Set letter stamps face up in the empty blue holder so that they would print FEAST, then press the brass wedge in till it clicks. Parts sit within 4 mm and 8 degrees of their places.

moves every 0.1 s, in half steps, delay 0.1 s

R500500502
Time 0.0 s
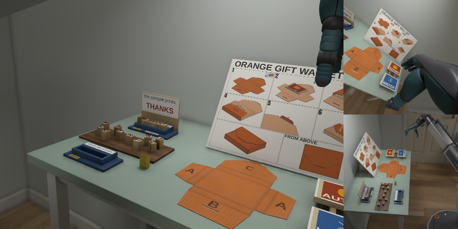C517 R550506335501600500561499579093t515490622i521603619m504605623r487605619l472601598e513466309

Rm500499500
Ri498500500m500485501r500493502l500498501
Ri496500500m500461494r500464501l501481507
Ri495500500m501443477r501442485l504457503
Rm502450466r503440464l509440482
Rm502472471r504463462l509453467
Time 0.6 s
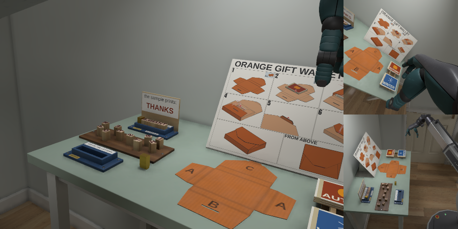C517 R550506335501600500561499579070t515490622i516603619m505547603r489546606l475557602e513466309

Rr503485473
Rm501497494r501498490l502495488
Rm500499498r500499495l502499498
Rl501499498 B499500505
Rr500499497 B495500518
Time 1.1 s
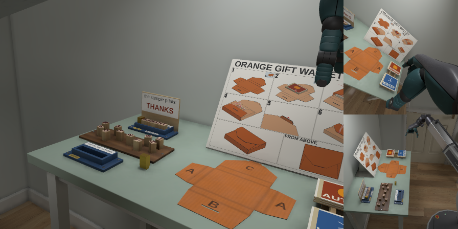C517 R550506336501600500561499579065t515490622i516603619m506537587r491532581l481533574e513466309

B489501535
Rl501500498 B485501550
B482501561
B480501567
B480501566
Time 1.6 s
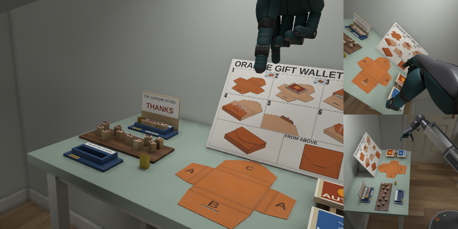C517 R533506363501600500545500589065t515490622i516603619m506536587r491531578l481532571e501466330

B482500562
B485500551
B489501535
B494501519
hold
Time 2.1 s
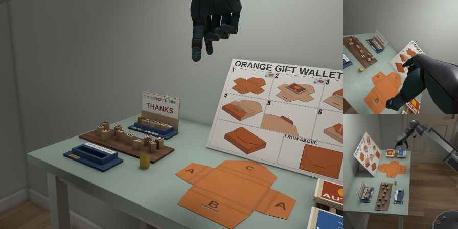C517 R514506383501600500530499595065t515490622i516603619m506536587r491531578l481532571e488466346

hold
hold
hold
hold
hold
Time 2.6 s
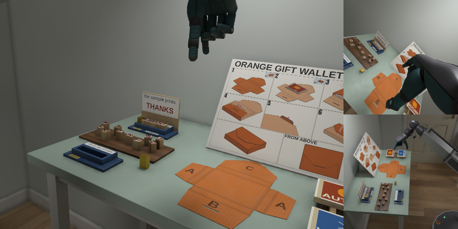C517 R514506384501600500530499595065t515490622i516603619m506536587r491531578l481532571e488466346

R490510514t500501500
R479524530500502500500t500504500i500496501
R466540549500504500500t500508500i499493502
R455550563500506500500t500510500i499491502
R446560573500506500500t500511500
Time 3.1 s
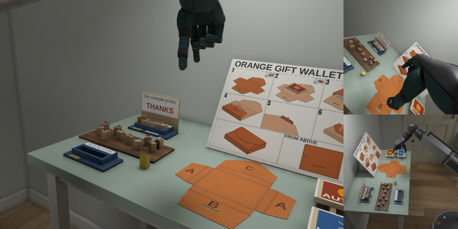C517 R507514393500600500533500594054t515498622i515597620m506536587r491531578l481532571e481473354

R443564578500506500500t500511500i500493502
R441566580500506500500t500511500
R441566580500506500500t500509500i500495501
R443566579500506500500t500507500i500493501
R443566579500506500500t500505500i500491501
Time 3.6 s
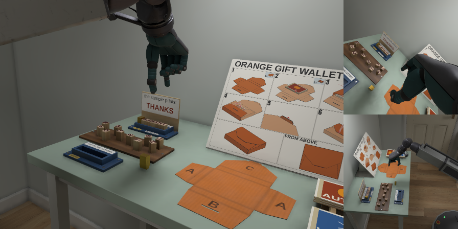C517 R492531413500600500538500592034t515513622i515587622m506536587r491531578l481532571e466488371

R443566579500506500500t500504500i500490501
R441564580500506500500t500504500i500489500
R441564580500506500500t500504500i500491500
R443566578502506500500t500505500i500494500
R443566578502506500500t500496500i500496500
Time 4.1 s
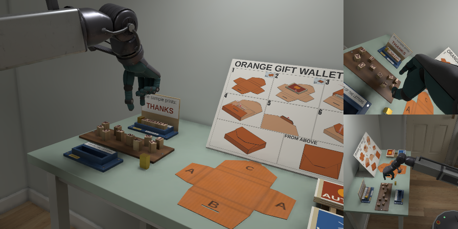C517 R476549434500600500543500590020t515520622i515573623m506536587r491531578l481532571e451503389

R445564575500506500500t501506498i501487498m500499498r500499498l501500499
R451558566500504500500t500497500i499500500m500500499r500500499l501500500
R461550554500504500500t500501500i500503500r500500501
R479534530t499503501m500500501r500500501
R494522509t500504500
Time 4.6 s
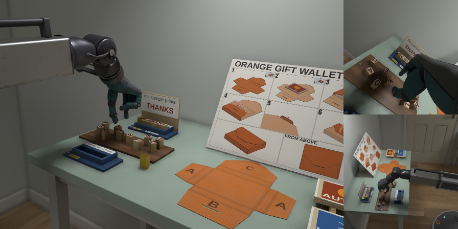C517 R464563449500600499547501588018t515520622i515570623m506536586r491531578l482532570e441515402

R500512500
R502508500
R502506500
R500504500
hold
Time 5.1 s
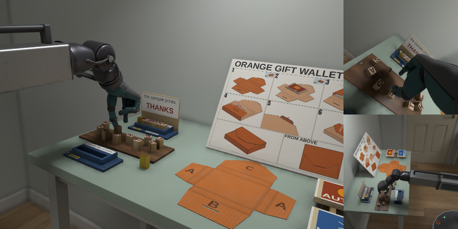C517 R464565449500600500547500588016t515523622i516571623m506536587r491531579l482532570e441517402

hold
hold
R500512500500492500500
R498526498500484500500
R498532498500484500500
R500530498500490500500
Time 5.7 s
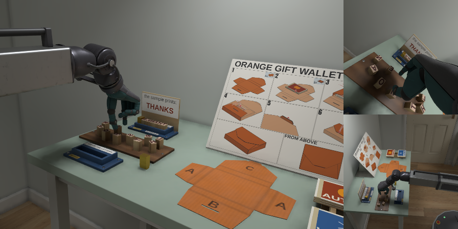C517 R464569449500600499541500591016t515523622i516571623m506536587r491531579l482532570e442521401

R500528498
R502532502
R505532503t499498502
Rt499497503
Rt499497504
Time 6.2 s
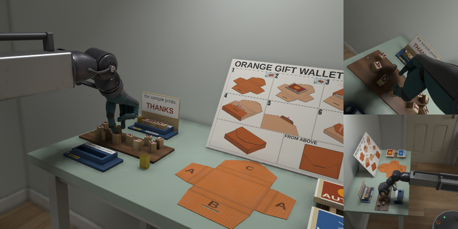C517 R463570448500600499538501593013t516525619i516571623m506536587r491531579l482532570e443521402

hold
R504528501504500499500t498496504
R504516501
R504504501t498496504
R502498502
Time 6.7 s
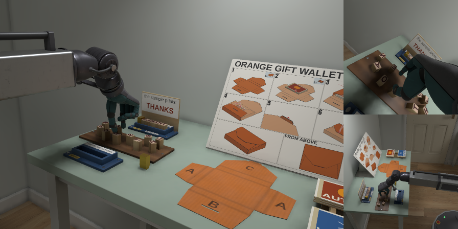C517 R463569449500600498538502593015t515524622i516571623m506536587r491531579l482532570e443520402

R502494498t499497502
R502492498
R502492500t500499499
R500494500t501502498
Rt501502498
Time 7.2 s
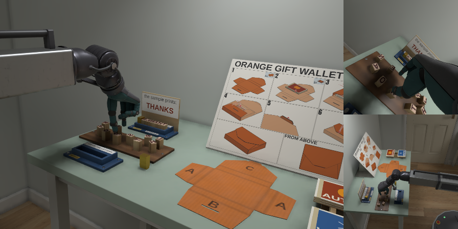C517 R464568449500600500538500593017t514521624i516571623m506536587r491531579l482532570e443519401

hold
hold
hold
R500508498500504500500
R499518496500510500500
R499524496500510500500
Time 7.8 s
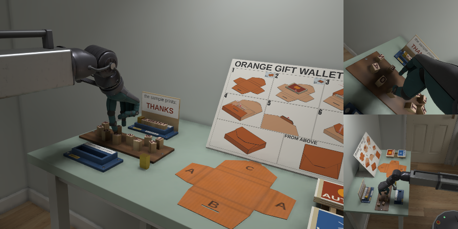C517 R463569448500600500541500591016t515523622i516571623m506536587r491531579l482532570e442521400

R500522498500506500500
R500528500t500499500
R503532504
Rt500497502
R503530504t500496503
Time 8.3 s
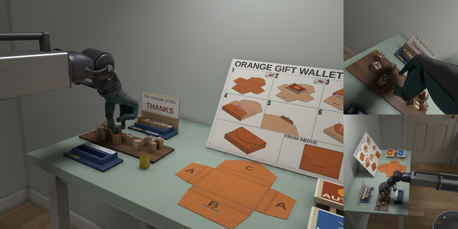C517 R463570448500600499544501590013t515526620i516571623m506536587r491531579l482532570e441521401

hold
Rt500496504
R504526501t500495504
R502514502t500495504
R502502502
R502496500t500495503
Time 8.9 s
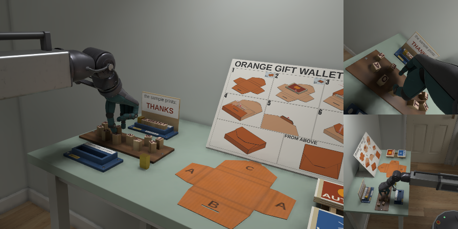C517 R463569448499600499544501590014t515525622i516571623m506536587r491531579l482532570e441520401

R502492498t500495502
R500492498
R500492500t500501499
R500494502t500503498
Rt500503498
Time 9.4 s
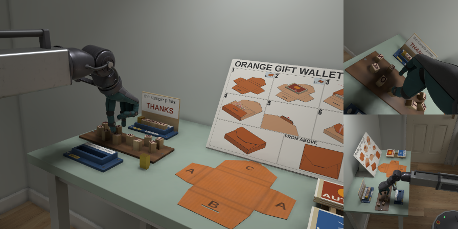C517 R463567448500600500543500590019t515520624i516571623m506536587r491531579l482532570e441519400

Rt500502499
hold
hold
R500494502500480498500
R500488500497456494500
R499484496496426491500
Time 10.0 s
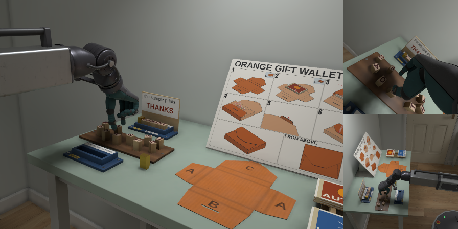C517 R463566448502600500534500594016t515523622i516571623m506536587r491531579l482532570e442519400

R498484490497404486500
R499488482501392486500
R497496474506390487500
R497502474508392488500
R498508478508406490500
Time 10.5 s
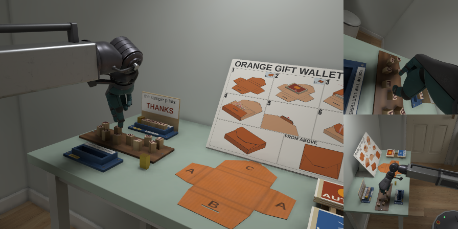C517 R463563443514599510440500580016t515523622i516571623m506536587r491531579l482532570e460516399

R501512486505436495500
R501516492502468500500
R500514498500488500500
R500508500
R500504500
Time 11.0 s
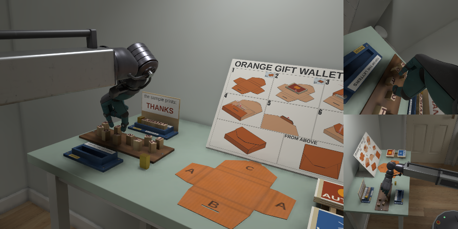C517 R463566441513598517418500557015t515523622i516571623m506536587r491531579l482532570e465518401

R500504500
hold
hold
hold
R502510498500496500500
R501520496500492502500
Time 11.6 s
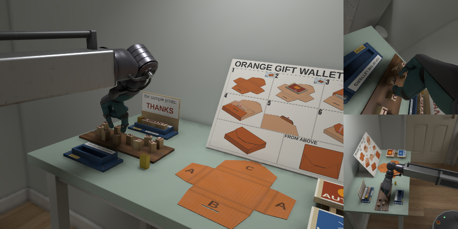C517 R463567441512598517418500557015t515523622i516571623m506536587r491531579l482532570e465519401

R502524498500492502500
R502524500
R500520500
R500514500
R500508500
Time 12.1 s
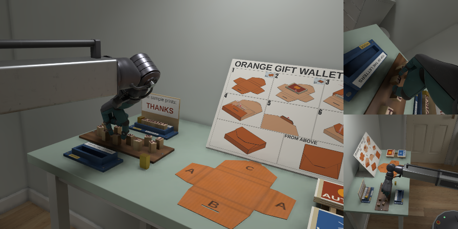C517 R463572441511598518416499554016t515523622i516571623m506536587r491531579l482532570e466524401

hold
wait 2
Rt500504500i499498500
Rt500506500i499496500
Rt500506500i500495500
Rt500505500i501494500
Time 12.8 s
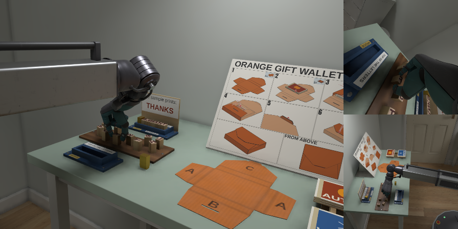C517 R463573441511598518416500554011t515526622i515569623m506536587r491531579l482532570e466524401

Rt500505499i501495499
Rt500505499i501495499
Rt501507498i501494499r500500499
Rt502521491i503479494m500499497r500499496l501500497
Rt504533483i506465486m500498496l502499496
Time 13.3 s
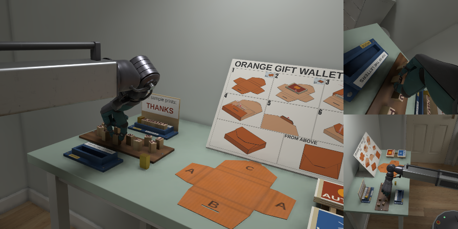C517 R463573441511598518416500554004t515531622i516564622m506536587r491531578l482532570e466524401

Rt505536480i507462482m500498496r500499496
R500488500i508461482m500498496r500499496l502499496
R500468500m500498496r500499496l501499496
R499452494500516500500t506535480m500499496r500499496l501499496
R497450482500546500500i508461481m501499496r500499496l501499496
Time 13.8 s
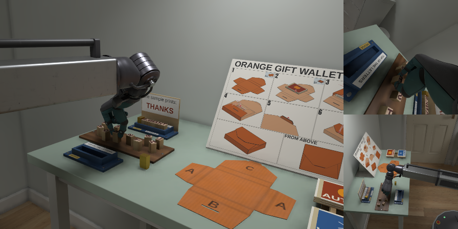C517 R463570440511598518416500554000t515534621i516563622m506533581r492530573l483531564e466522401

R492462465500572500500m501499496r500499496l501500497
R489480451500584500500m500499496r500499496
R488494443500588498500m500499496r500499496l500501498
R487500441500590498500
R489500439500592498500m500500497r500500496l500501498
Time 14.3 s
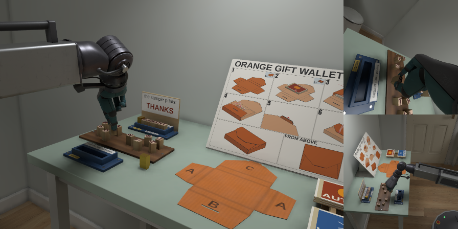C517 R461562428520598506470500596000t515533621i516562622m507532574r492528567l484530558e444515379

R489500441500592498500
R490502447500586498500
R491508453500578498500m500501498r500501498
R494514467500558498500
R497518484500528498500
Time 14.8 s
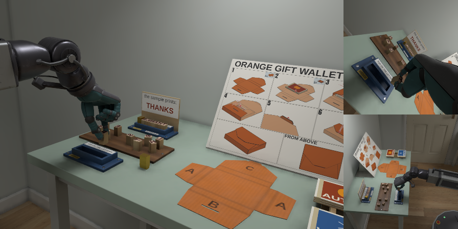C517 R458563413518598492545499589000t515533621i516562622m507532571r492528565l483531556e424517371

R501518496498510498500
R500514502
R500508502
R500506502
hold
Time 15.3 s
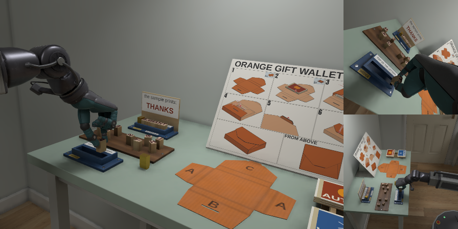C517 R458566412518598489553499585000t515533621i516562622m507533570r492529564l483531556e423519371

hold
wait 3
R502506502
R503510504500502500500
R501512506
R501510504500502500500
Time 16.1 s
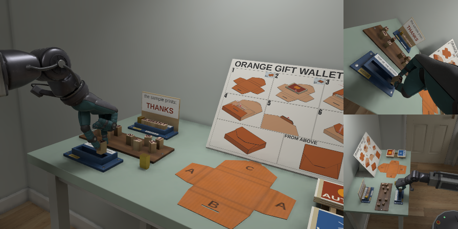C517 R459568412518598489553499585000t515533621i516562622m507533570r492529564l483531556e423520372

R502510502
R502512500
R500512500
R500512500
R502512500
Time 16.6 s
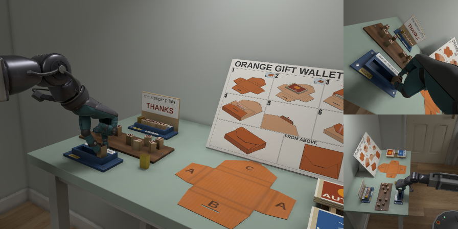C517 R458571413518598489554499584000t515533621i516562622m507533570r492529564l483531556e423522372

R504512499
R504512499
hold
hold
hold
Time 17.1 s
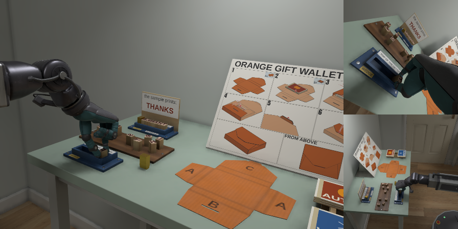C517 R459573412518598489554499584000t515533621i516562622m507533570r492529564l483531556e424524372

hold
hold
R500502502
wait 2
R502504502t503519492i504479493
Rt501500500i500499500r500500501
Rt500499500i499500500r500500501
R500502502i499500500r500500499
Rt500499500i500499500r500500499
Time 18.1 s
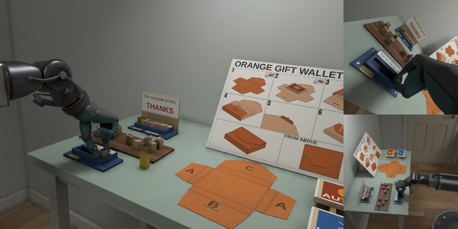C517 R459573412518598489554499584002t515532621i516565623m507533570r492529565l483531557e424525372

R502500502t500499500i499500500
R502498502t500496500i499504500m500500501r500500501l500500501
R500494502t500491500i499509500m500502505r500500503l499500502
R500480502i500508500m500501510r499502509l499500509
R501464506t500496500i500503500m500500509l500501510
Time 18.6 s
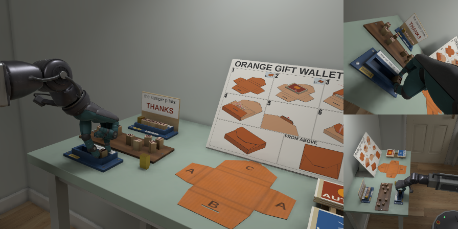C517 R459572413518598489554499584012t515525622i515571623m507534574r492529567l483531558e424523372

R504456534503498506500m499502508r499502508l500501507
R507458570506496509500m499502507r500501503
R508474600506494513500m499502504r500501503l500501502
R507492617508494513500m500501503l500500504
R509500624508494513500l500500504
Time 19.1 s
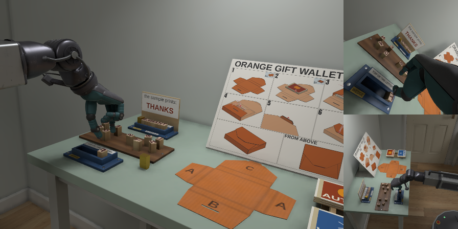C517 R459563425513599492552500586016t515523622i515572623m506535585r492531576l482532567e428516383

R508502623509494515500l500500502
R508504608508494513500
R507506592508496511500
R505512558505498507500t500501500l500500501
R502516524
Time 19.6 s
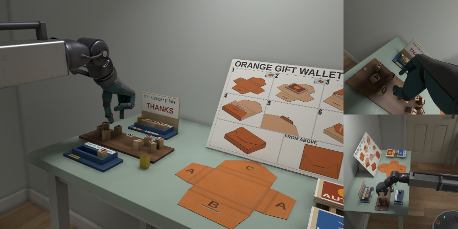C517 R460564455501600499547501588016t515523622i515572623m506536586r492532578l482532570e437516408

R501514504
R502510500
R502506500
R502504500
hold
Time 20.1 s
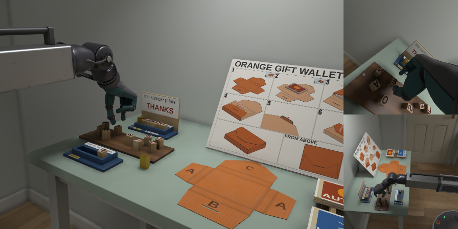C517 R461567459500600500547500588015t515524622i515572623m506536586r492532578l482532570e438518411

R500500500
hold
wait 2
R500502502
R496504503
R496506503
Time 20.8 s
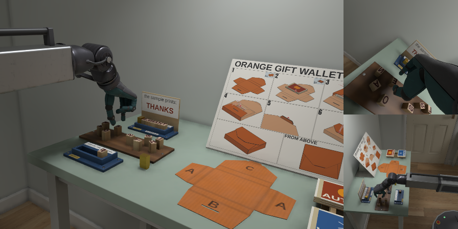C517 R460567459500600500547500588015t515524622i515572623m506536586r492532578l482532570e438519411

R500510500
R502512500
R500512500
R500512500
R500512500
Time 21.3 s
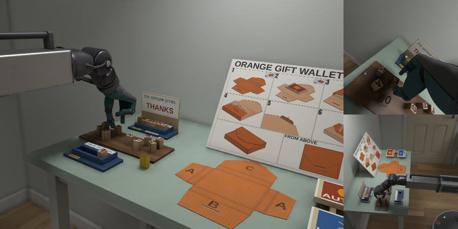C517 R460570459500600500547500588015t515524622i515572623m506536586r492532578l482532570e438521411

R502512502
R500512502
R500512500
R500508500
hold
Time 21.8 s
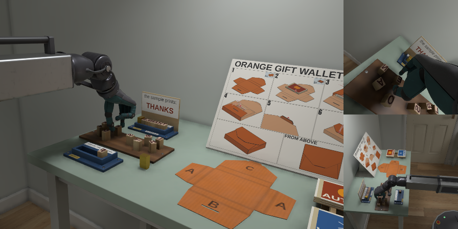C517 R460573459500600500547500588015t515524622i515572623m506536586r492532578l482532570e438524411

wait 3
Rt500502500
Rt500504500i500498500
hold
Rt500504500i500497500
hold
Rt500503500i500497500
